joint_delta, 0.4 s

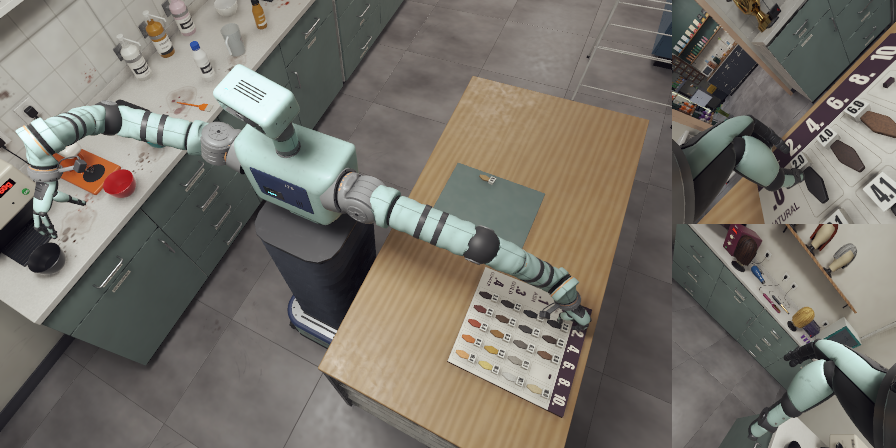R joints 101 88 -54 95 133 -115 71, 441 -343 1429, 0 0 -100, 100 0 0, 81, tips 13 -10 103, 18 89 104, 3 90 105. L joints 4 92 -116 48 63 25 121, -41 853 931, 3 -5 -100, 0 -100 5, 16, tips 13 -19 105, 13 -59 106, 5 -37 54. Torso joints 375. Base. Camera 529 557 2213, -39 -33 -86, -48 87 -12

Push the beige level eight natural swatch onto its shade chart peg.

L379592575713776565125507t500504500i500494500m500501507 B500500500
